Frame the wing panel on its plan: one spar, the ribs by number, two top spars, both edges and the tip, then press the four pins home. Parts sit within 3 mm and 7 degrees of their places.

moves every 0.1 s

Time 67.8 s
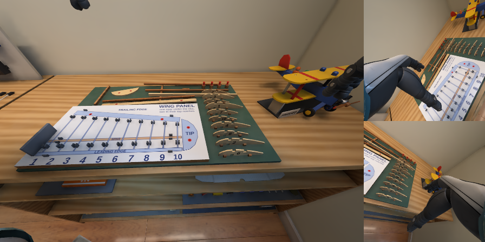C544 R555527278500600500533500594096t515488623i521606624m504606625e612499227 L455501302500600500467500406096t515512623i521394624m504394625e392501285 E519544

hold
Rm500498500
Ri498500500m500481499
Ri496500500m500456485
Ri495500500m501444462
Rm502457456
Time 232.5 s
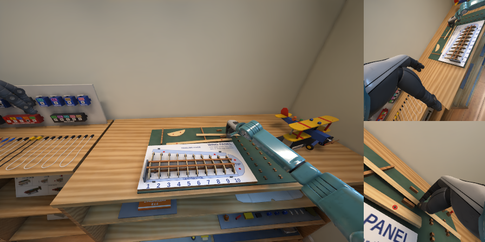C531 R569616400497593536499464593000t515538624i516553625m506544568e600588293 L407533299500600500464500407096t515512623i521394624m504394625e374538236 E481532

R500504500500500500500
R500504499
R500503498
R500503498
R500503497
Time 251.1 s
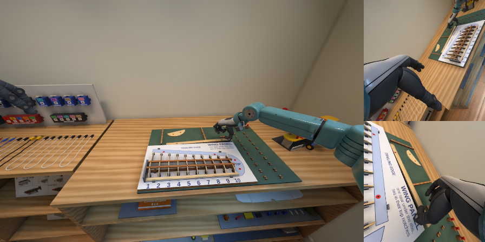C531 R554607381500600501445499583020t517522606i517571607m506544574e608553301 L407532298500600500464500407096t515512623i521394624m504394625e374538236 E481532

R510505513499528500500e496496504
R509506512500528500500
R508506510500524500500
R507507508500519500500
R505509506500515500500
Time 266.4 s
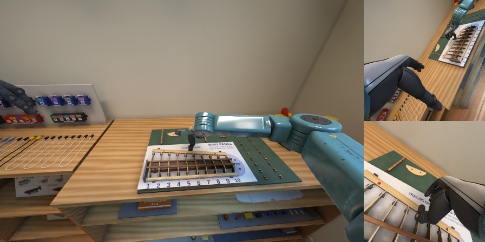C531 R509605362485599499507502600017t517525607i517569608m506543574e585552316 L407532298500600500464500407096t515512623i521394624m504394625e374538236 E481532

hold
hold
hold
B504502500
B513507500
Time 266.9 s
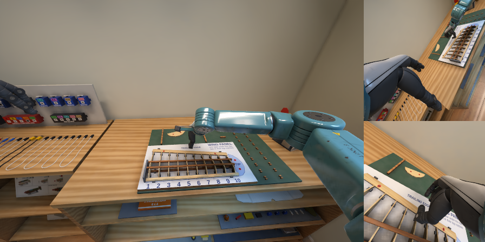C531 R509603362485599499507502600017t517525607i517570608m506544574e584550316 L407532299500600500464500407096t515512623i521394624m504394625e374538236 E481532

B522511500
B523512500
B515507500
hold
hold
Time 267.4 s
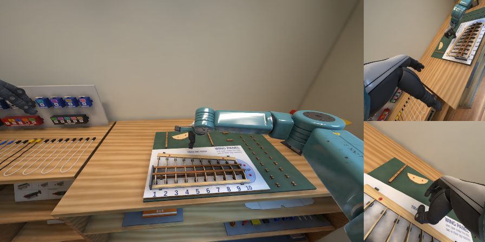C531 R509603362486599499507502600017t517525607i517570608m506544574e585550315 L407533298500600500464500407096t515512623i521394624m504394625e374538236 E481532

hold
hold
hold
hold
hold
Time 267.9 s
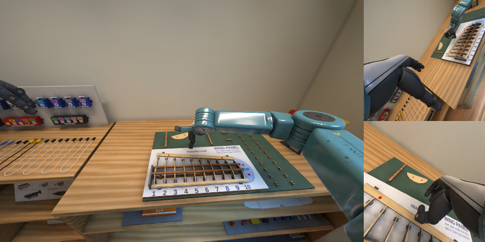C531 R509603362485599499507502600017t517525607i517570608m506544574e585550316 L407533298500600500464500407096t515512623i521394624m504394625e374538236 E481532

hold
Re500504500
Re500517499
R500500500e499528497
Re497533496
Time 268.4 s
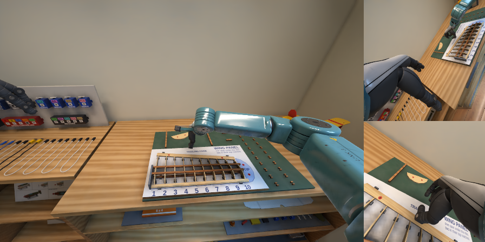C531 R509603362485599499507502600017t517525607i517570608m506544574e585557315 L407533298500600500464500407096t515512623i521394624m504394625e374538236 E481532

Re495534495
Re493535494
Re490534493
Re487534492
Re485534491
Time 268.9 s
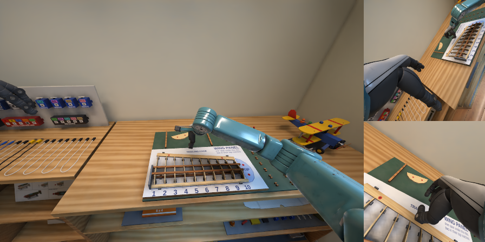C531 R509603362485599499507502600017t517525607i517570608m506544574e580575312 L407533299500600500464500407096t515512623i521394624m504394625e374538236 E481532

Re482534490
Re478533488
Re475531487
Re473529486
Re470527486
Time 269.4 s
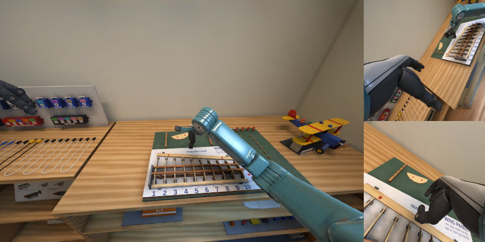C531 R509603362485599498507503600017t517525607i517570608m506544574e568592305 L407533299500600500464500407096t515512623i521394624m504394625e374538236 E481532

R499500500e468524485
Re465521484
Re463517483
Re463514483
Re472508487
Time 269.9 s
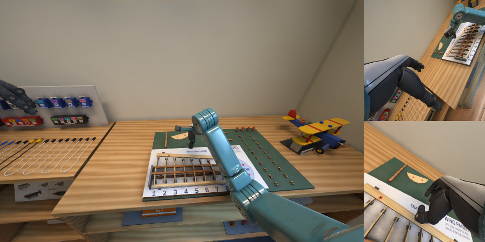C531 R509603362485599498507503600017t517525607i517570608m506544574e550603296 L407532298500600500464500407096t515512623i521394624m504394625e374538236 E481532

hold
R500500500
hold
hold
R497500511500499500500t500497500i500502500e503494508
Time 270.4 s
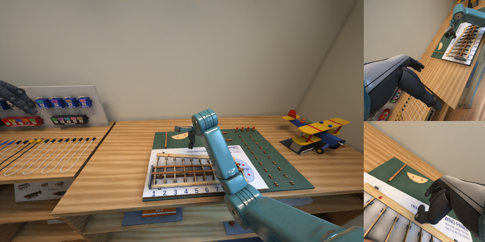C531 R509603362485599499507502600017t517525607i517570608m506544574e547603295 L407533299500600500464500407096t515512623i521394624m504394625e374538236 E481532

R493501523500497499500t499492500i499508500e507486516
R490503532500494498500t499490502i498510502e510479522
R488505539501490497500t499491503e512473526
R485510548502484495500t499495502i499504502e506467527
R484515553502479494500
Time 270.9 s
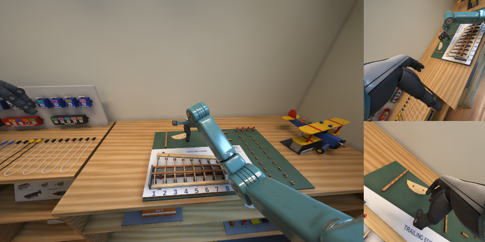C531 R503605380492600497491502600033t515514609i515580610m506544574e550591307 L407533298500600500464500407096t515512623i521394624m504394625e374538236 E481532

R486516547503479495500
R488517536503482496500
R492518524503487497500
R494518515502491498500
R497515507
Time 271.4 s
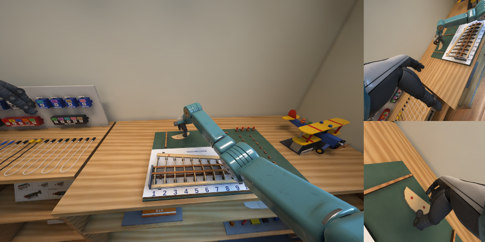C531 R499615397500600499464501593034t515513609i515580610m506544574e543577313 L407533298500600500464500407096t515512623i521394624m504394625e374538236 E481532

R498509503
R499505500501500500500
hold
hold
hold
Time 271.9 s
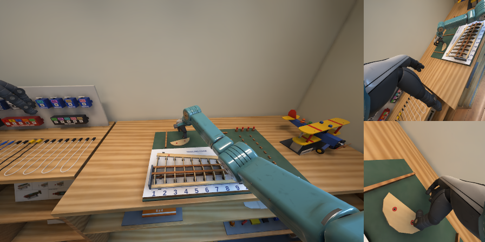C531 R498617398500600500463500593034t515513609i515580610m506544574e542577313 L407533298500600500464500407096t515512623i521394624m504394625e374538236 E481532

hold
hold
hold
R503500494500498500500
R506500486500496500500
R509500480500492500500
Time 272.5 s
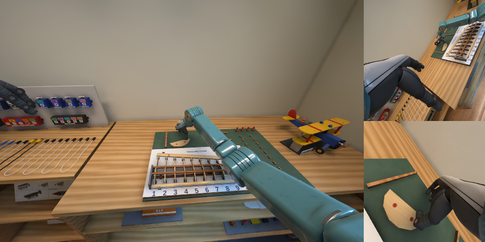C531 R500617394500600500459500591034t515513609i515580610m506544574e545581312 L407533298500600500464500407096t515512623i521394624m504394625e374538236 E481532

R509500479500489501500
R508501481500488501500
R507503485500489500500
R504509491500493500500
R501513497
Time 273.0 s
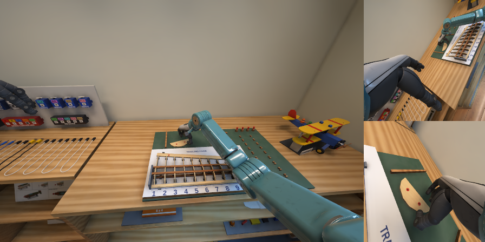C531 R503620386499600501444499583034t515513609i515580610m506544574e554590308 L407533298500600500464500407096t515512623i521394624m504394625e374538236 E481532

R500511500
R499506501
R496502505
R493501509
R491500510
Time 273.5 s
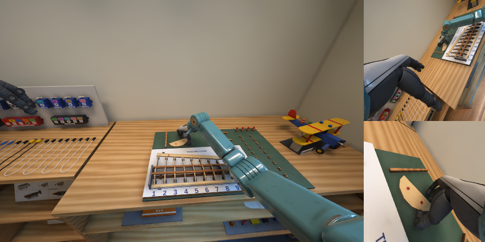C531 R501622389499600500444499583033t515513609i515580610m506544574e552589309 L407533298500600500464500407096t515512623i521394624m504394625e374538236 E481532

R491500509
R495499505
R499498501
hold
hold
R501500500
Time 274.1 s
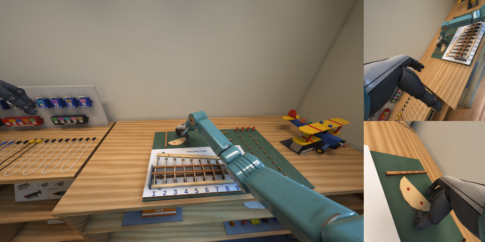C531 R499622391499600501444499583033t515513609i515580610m506544574e549586310 L407533298500600500464500407096t515512623i521394624m504394625e374538236 E481532

hold
hold
hold
R500492500
R499485499
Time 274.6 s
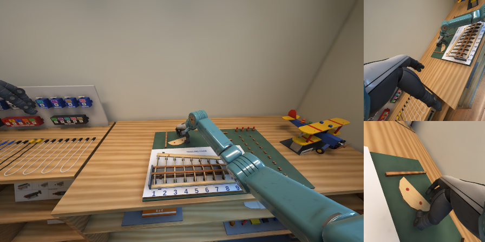C531 R500620391499600501444499583034t515513609i515580610m506544574e550586310 L407533298500600500464500407096t515512623i521394624m504394625e374538236 E481532

R494485493500498500500
R489491487500496499500
R488495486499495499500
R490498488499496500500
R495502493
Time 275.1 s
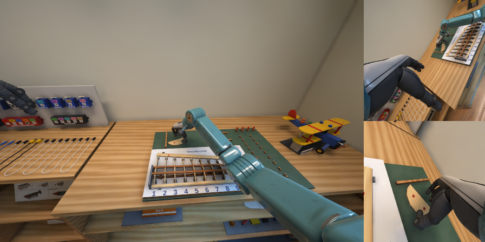C531 R495616385500600500439500579034t515513609i515580610m506544574e549587309 L407533298500600500464500407096t515512623i521394624m504394625e374538236 E481532

R498506498
hold
hold
hold
R501500500
hold
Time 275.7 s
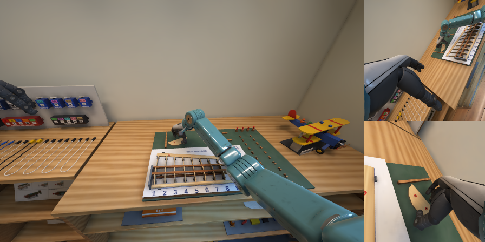C531 R495617385500600500439500579034t515513609i515580610m506544574e549587309 L407533298500600500464500407096t515512623i521394624m504394625e374538236 E481532

hold
hold
R499501501500505500500
R499503502500511500500
R498504502500513500500
R499504502500512500500
